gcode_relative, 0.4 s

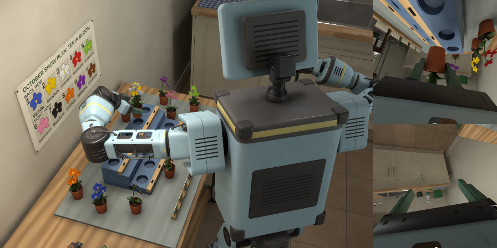R 490 -289 1141, 76 -6 -64, 7 100 0, 110. L 489 393 1029, 31 -70 -64, 92 40 1, 48. Base. Camera -848 514 2124, 72 -19 -66, -23 -97 2

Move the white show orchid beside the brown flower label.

T2 G91 G1 X2.4 Y-92.1 Z-16.1 A-0.6 B-0.4 C-0.3 S44.7
